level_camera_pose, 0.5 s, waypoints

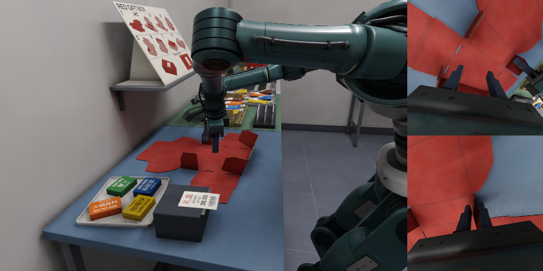R -5 415 992, -19 98 -5, 33 12 94, 18. L 21 357 799, -1 95 32, -5 -32 94, 54. Base. Camera 453, -2 38 92, 100 4 0
R499604498481598495533512594018 L505589450499595532495468594054 B500500500

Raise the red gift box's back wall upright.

R498605499485599506533499594014 L530589443486599509441484579054
